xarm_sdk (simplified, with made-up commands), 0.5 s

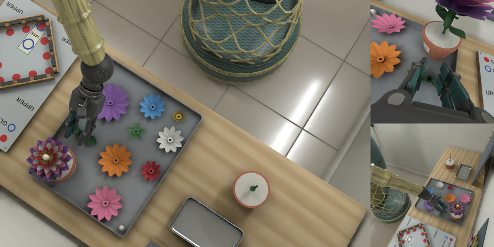R 831 -321 48, 69 -13 -71, -18 -98 0, 32. Camera 985 50 1382, -20 -6 -98, -32 95 0
arm.set_servo_cartesian([831.1, -321.2, 47.7, -180.0, -44.9, -10.5])
arm.set_gripper_position(244)

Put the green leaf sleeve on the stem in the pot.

arm.set_servo_cartesian([831.0, -320.5, 43.2, -179.3, -44.7, -10.9])
arm.set_gripper_position(99)
